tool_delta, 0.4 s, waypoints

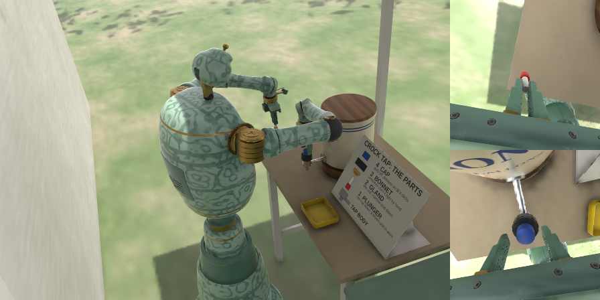R 216 1181 1659, -1 100 0, 30 0 -96, 54. L 97 1168 1905, 9 100 3, 29 0 -96, 11. Base. Camera 1341, -7 56 82, 99 13 0

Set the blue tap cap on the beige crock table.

R501500512500500500500 L500500500500500500490 B500500500
